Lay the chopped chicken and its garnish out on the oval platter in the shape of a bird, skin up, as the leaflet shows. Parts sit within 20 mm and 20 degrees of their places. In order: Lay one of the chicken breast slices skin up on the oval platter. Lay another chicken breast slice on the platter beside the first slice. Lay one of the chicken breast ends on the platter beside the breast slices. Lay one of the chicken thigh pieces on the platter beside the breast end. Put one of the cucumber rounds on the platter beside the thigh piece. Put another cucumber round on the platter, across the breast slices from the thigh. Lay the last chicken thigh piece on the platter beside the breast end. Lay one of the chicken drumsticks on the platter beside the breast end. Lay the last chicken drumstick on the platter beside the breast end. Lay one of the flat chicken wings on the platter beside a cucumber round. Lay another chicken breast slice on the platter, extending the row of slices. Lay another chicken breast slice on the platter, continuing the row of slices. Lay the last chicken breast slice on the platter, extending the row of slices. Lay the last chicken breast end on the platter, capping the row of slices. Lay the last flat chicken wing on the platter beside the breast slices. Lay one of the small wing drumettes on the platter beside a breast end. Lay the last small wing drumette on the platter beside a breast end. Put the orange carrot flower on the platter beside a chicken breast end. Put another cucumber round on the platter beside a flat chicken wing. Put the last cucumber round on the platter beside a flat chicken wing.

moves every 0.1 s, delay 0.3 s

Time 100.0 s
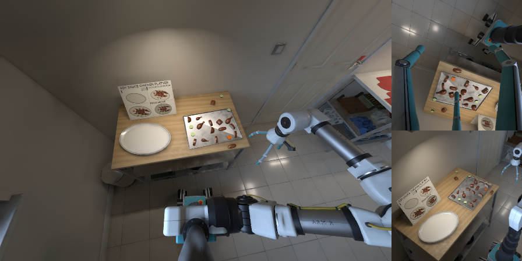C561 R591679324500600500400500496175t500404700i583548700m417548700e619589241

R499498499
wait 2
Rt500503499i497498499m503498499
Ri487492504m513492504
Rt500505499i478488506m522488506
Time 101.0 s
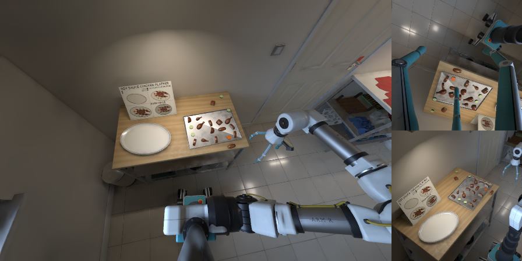C561 R591681325500600500400500496150t500409699i566538704m434538704e619590242

Rt500506500i479487499m521487499
Ri479488498m521488498
Ri479488497m521488497
Ri481489496m519489496
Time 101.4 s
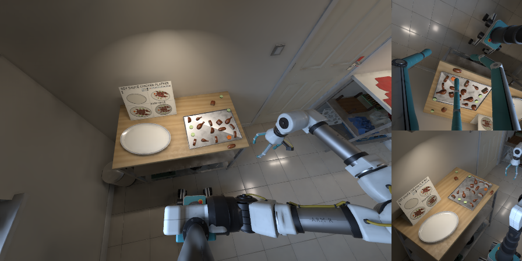C561 R591681325500600500400500496098t500422700i538522707m461522707e619590242

Ri486492495m514492495
Rm508495496
hold
hold
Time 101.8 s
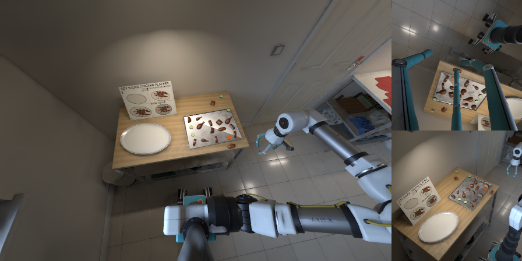C561 R591681325500600500400500496058t500424700i513507703m487507703e619590242

hold
R498498498
R497497498
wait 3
R499499499
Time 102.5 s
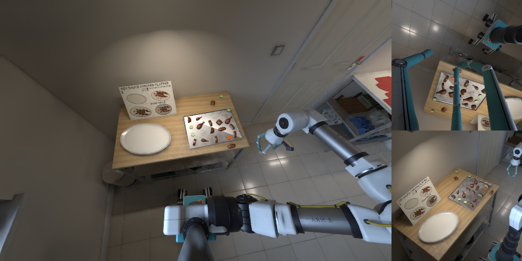C561 R590680324500600500400500496050t500424700i508505700m492504700e619590242

hold
B500500501
B500498507
B500495515
B500493523
B501490531
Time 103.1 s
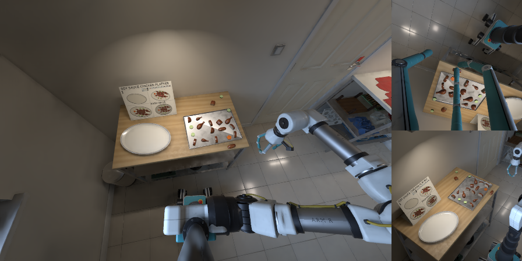C561 R590680324500600500400500496050t500424700i508505700m492504700e619590242

B501488538
B501486545
B501484553
B502482559
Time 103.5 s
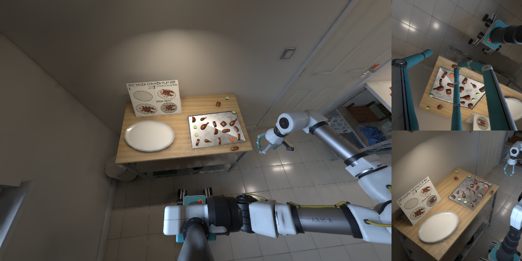C561 R591680325500600500400500496050t500424700i508505700m492504700e620590240

B502480564
B502479569
B502478573
B503477576
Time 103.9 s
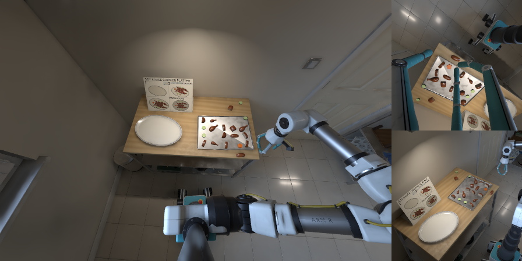C561 R591680325500600500400500496050t500424700i508505700m492504700e619590239

B503476579
B503475581
B502475582
B503475582
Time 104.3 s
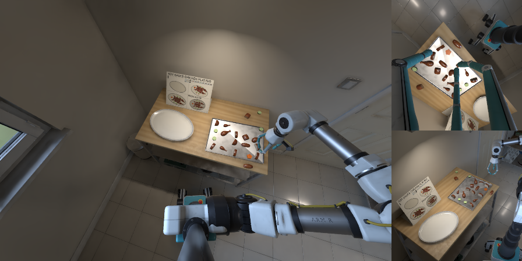C561 R591680325500600500400500496050t500424700i508505700m492504700e620590242

B503475582
B503475580
B502476578
B502478575
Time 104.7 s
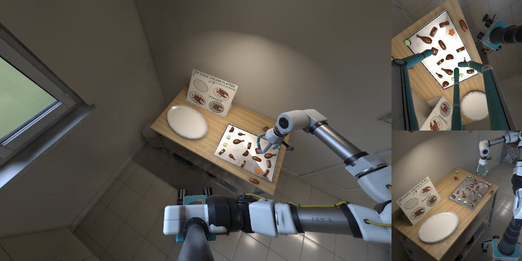C561 R590680325500600500400500496050t500424700i508505700m492504700e618590238

B502479571
B502480566
B502481560
B502483554
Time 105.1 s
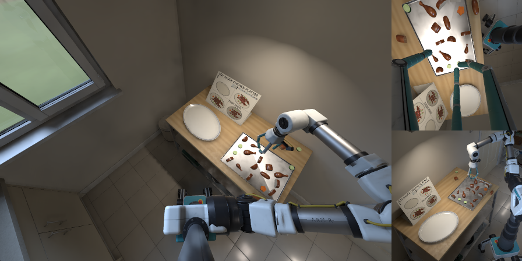C561 R590680324500600500400500496050t500424700i508505700m492504700e617590239

B501485548
B501488542
B501490534
B500492526
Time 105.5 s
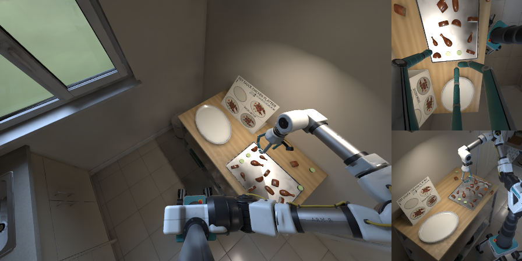C561 R590680324500600500400500496050t500424700i508505700m492504700e618589239

B500494518
B500497510
hold
hold
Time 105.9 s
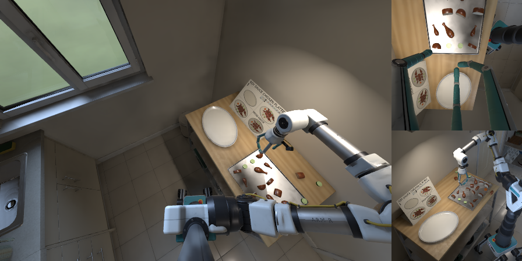C561 R590680324500600500400500496050t500424700i508505700m492504700e618589241

hold
hold
hold
hold
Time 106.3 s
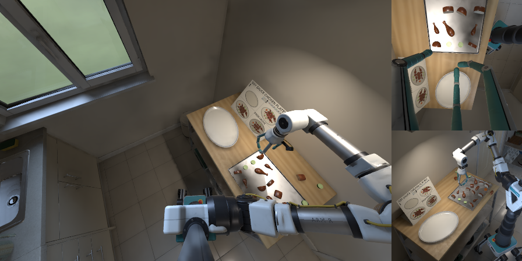C561 R590680324500600500400500496050t500424700i508505700m492504700e619589242

R499499498500499500500
R500500497500497500500
R501502496500494500500
R503505494500490500500e506508495
R504507492500486500500e507510493
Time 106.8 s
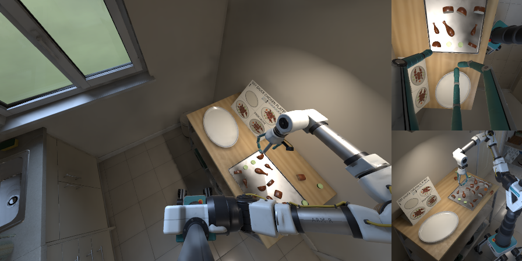C561 R590680324500600500400500495050t500424700i508505700m492504700e619590242

R505510490500482500500e508512492
R506513488499477500500e510515491
R506515487499473500500e512518490
R507517486499469500500e512519489
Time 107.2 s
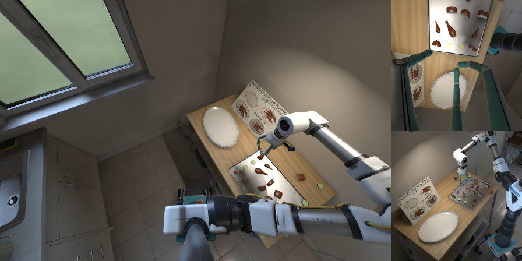C561 R592682322500600500401500483050t500424700i508505700m492504700e621592240

R506519485500466501500e513522488
R504521484499462501500
R503523483499459501500
R501525484499456501500
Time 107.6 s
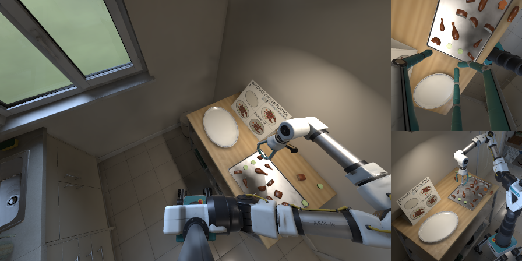C561 R594688318500600499412499453050t500424700i508505700m492504700e624596238

R499526484500453501500
R496527485500451502500e512529492
R494527486500449502500e513531493
R492527487500448502500e512531496
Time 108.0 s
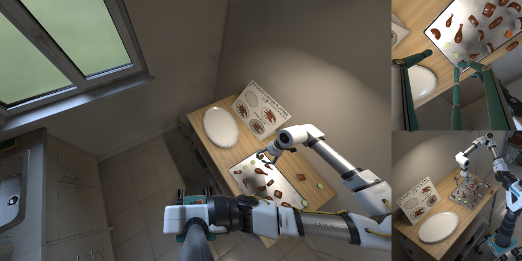C561 R595695314499600497438497422050t500424700i508505700m492504700e628605234

R490527489501447502500e511530497
R488526490501447501500e510529500
R487525491501447501500e509528502
R486523492501448501500e508527503
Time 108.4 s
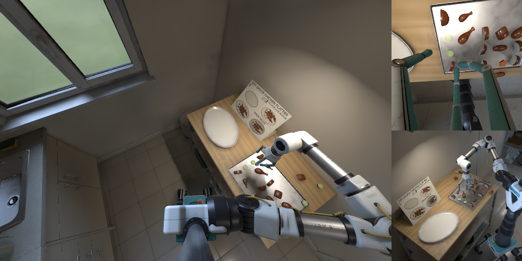C561 R594706309498600497499497400050t500424700i508505700m492504700e632614232

R485522494501449501500e508525503
R485520495502451501500e506523503
R485518496502453501500e504520505
R485515496502456501500e503518504
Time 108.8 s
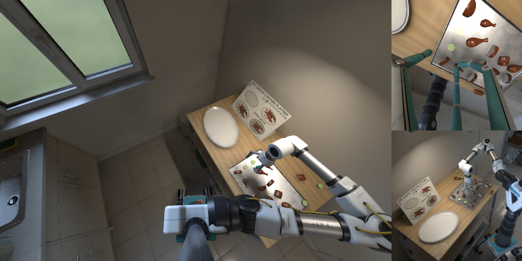C561 R590714306498600497556498417050t500424700i508505700m492504700e636624233

R486513497501459500500e504517505
R487512498502463500500e502514504
R488510499501467500500e503512504
R489508499501472500500e502509503
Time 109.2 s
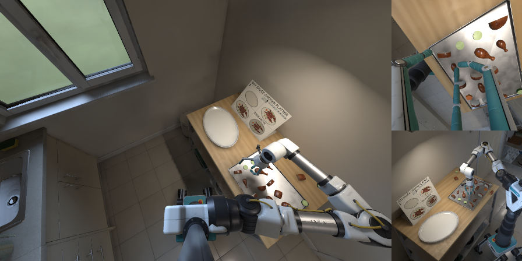C561 R585721305499600498591500458050t500424700i508505700m492504700e638632236

R491506499501477499500e502507502
R493504499501482499500
R494503499501487500500
R496501499501492500500
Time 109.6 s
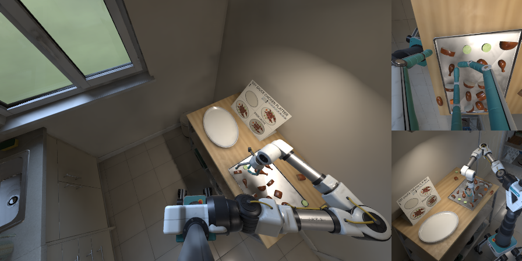C561 R582725305499600499600501495050t500424700i508505700m492504700e639638239

hold
hold
hold
R498508499
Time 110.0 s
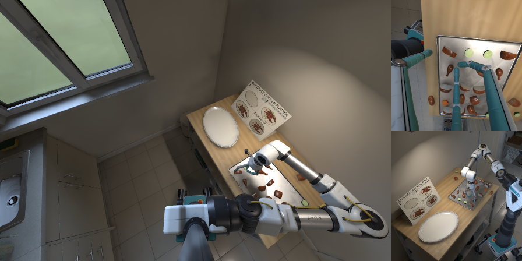C561 R581726305500600500600500509050t500424700i508505700m492504700e639639240

R498518499
R498527499
R499530500
R499526499
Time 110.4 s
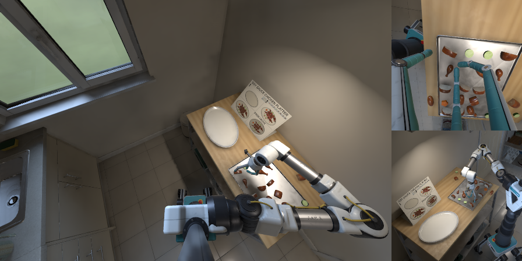C561 R581727305500600500599500510050t500424700i508505700m492504700e639639240

R498519499500500500500
R498511499
hold
hold
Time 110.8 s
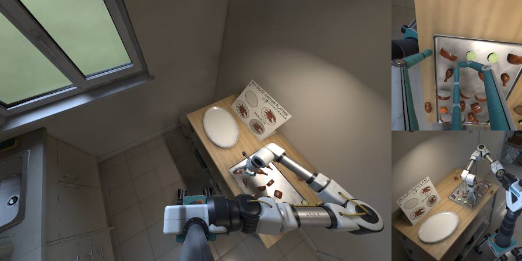C561 R581737305500600500600500510050t500424700i508505700m492504700e639641243

hold
hold
R499505501
R500513502
R500519502
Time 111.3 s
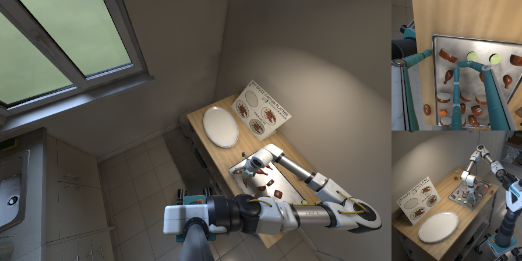C561 R580739305500600500600500510050t500424700i508505700m492504700e640642244

R499522501
R499519500
R498515499
R499509499
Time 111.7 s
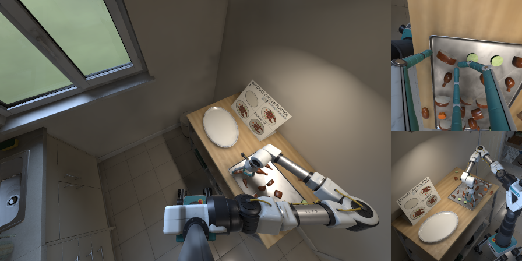C561 R581744306500600500600500510050t500424700i508505700m492504700e640643245

hold
hold
hold
hold
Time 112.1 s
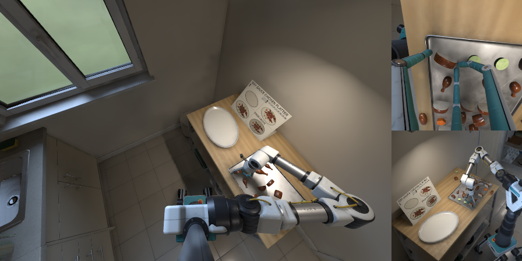C561 R581749305500600500600500510050t500424700i508505700m492504700e640645247

Rt500509501
hold
Rt500509501
Rt500509501
Rt500509501
Rt500507500
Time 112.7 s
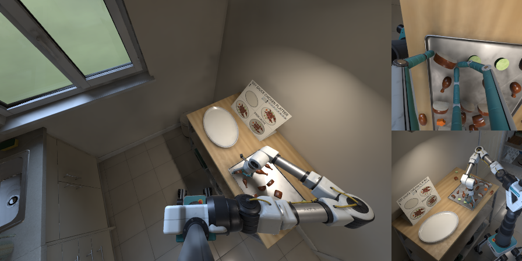C561 R581749306500600500600500510045t500431700i508505700m492504700e640645247

Rt500508500i499499499m501500500
Rt500508500i499497499m501499500
Ri498495498m502497499
Ri498493498m502495499
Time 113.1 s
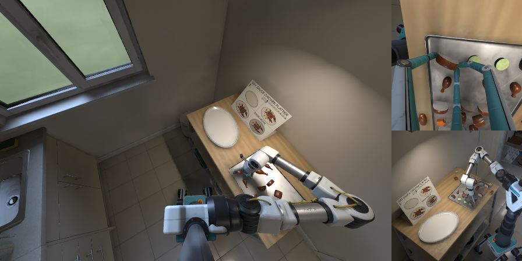C561 R581749306500600500600500510041t500438701i508506700m492505700e640645247

Ri498492498m502493498
Ri497492498m502493498
hold
hold
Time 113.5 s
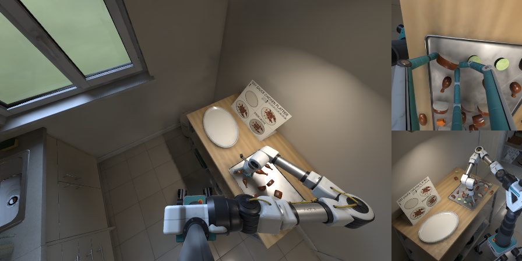C561 R581749306500600500600500510039t500440701i508506699m493506700e640645247

R499493499
R499486499
R499477500
R498473499
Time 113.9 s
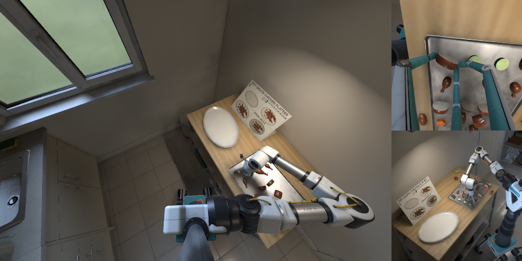C561 R581749306500600500600500510038t500439701i507504699m493503699e640645247

R499479499
R498488499
R499495499
hold
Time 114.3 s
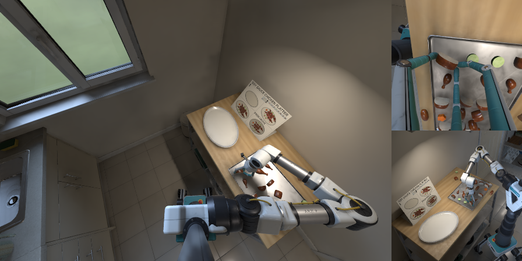C561 R581743306500600500600500510038t500439701i507504699m493503699e640643246

hold
hold
R497488504500499500500
R495478511
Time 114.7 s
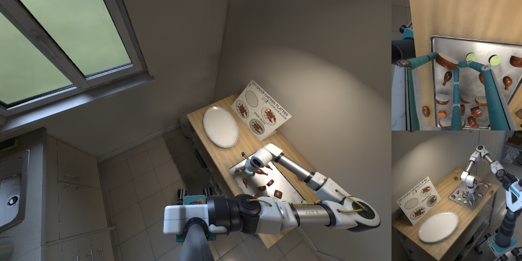C561 R581740306500600500600500510038t500439701i507504699m493503699e640642245

R491475529500498500500
R488479546500498500500
R485486559500498500500
R484492566500498499500
R482496568500497499500e485536565
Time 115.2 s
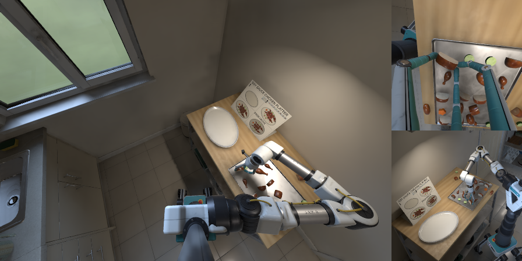C561 R580735310500600500599500511038t500439701i507504699m492503699e640644248

R482498568
R482498569500498500500
R482499568501498500500
R482499568501497500500
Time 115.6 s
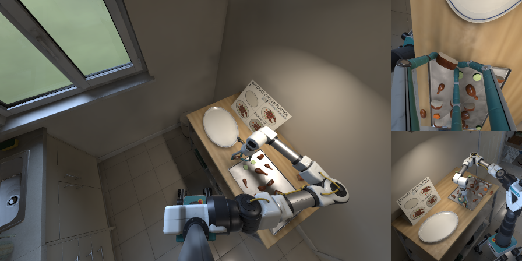C561 R575732330500600499599500514038t500439701i507504699m492503699e637657268

R482499568
R483498569501498499500
R483499568501498499500
R482501568501498499500
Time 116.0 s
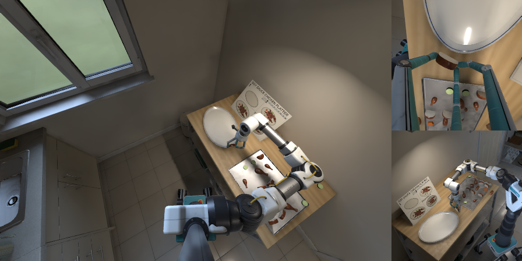C561 R569732353500600499599501516038t500439701i507504699m492503699e628666288

R483505566501497500500
R485514558
R488522546502498500500
R492525529
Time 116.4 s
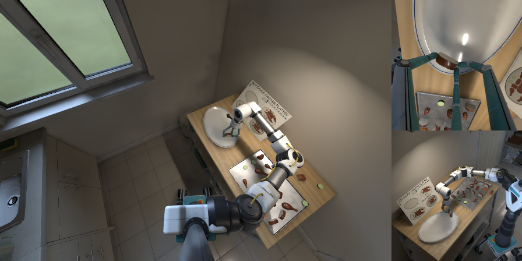C561 R564732377500600499598500519038t500439701i507504699m492503699e615669306

R496521515502499499500
R498513505
hold
hold
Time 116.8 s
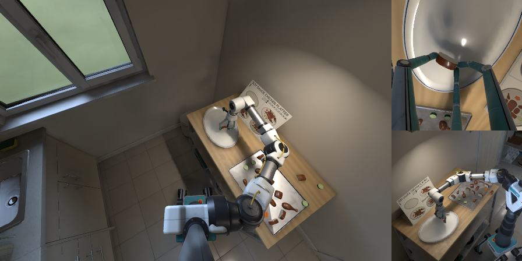C561 R560739393500600499598501521038t500439701i507503699m492503699e604672316

hold
hold
R499506499
R499512499500499501500
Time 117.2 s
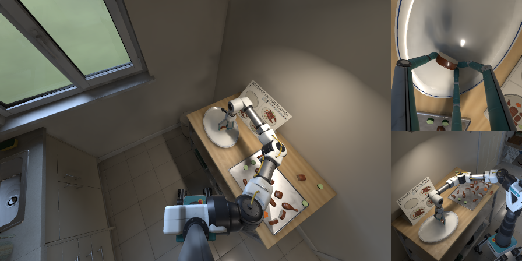C561 R560742395500600500598500522038t500439701i507503699m492503699e603673317

R499515499
R499513499
hold
R498503499
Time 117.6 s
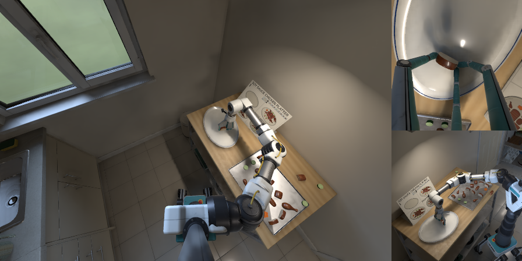C561 R560745395500600500598500522038t500439701i507503699m492503699e603674317

hold
hold
hold
Rt500494500i500501501m500502501
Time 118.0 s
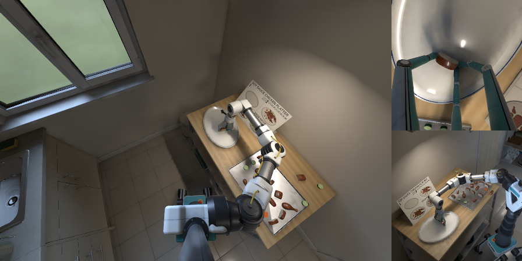C561 R560748395500600500597501523038t500439701i507503699m492503699e602675317

Rt500492500i500502501
Rt500491499m500503501
Rt500493500m500501500
Rt500494499i500500499m500499499
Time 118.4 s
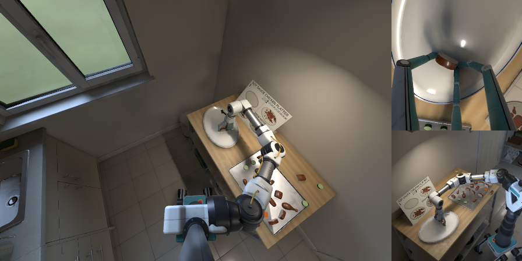C561 R560748395500600500597501523041t500436701i507504700m492504700e602675317

Ri500499499
Rt500497499
hold
hold
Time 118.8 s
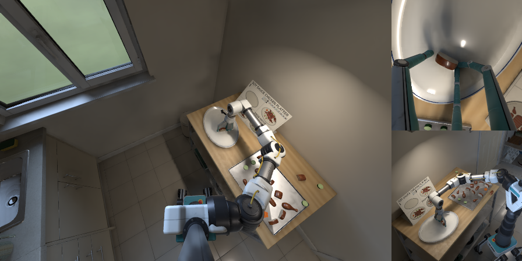C561 R560748395500600500597501523048t500426700i507505700m493505700e602675317

R500487499
R502475498
R508463491500499500500
R515459481500497499500
R525466467500495499500
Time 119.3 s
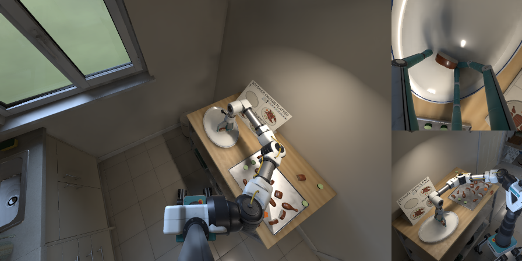C561 R560747395500600500597501523049t500424700i507504699m493504699e602675317

R532476455500494500500
R536487448500494500500
R538494444500494500500
R537498443499493500500
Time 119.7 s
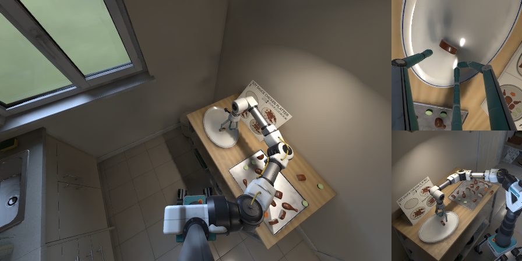C561 R566735389500600500597500526049t500424700i507504699m493504699e609670313

R537498443499493500500
R537498444499493500500
R537498443499494500500
R537499443499494500500
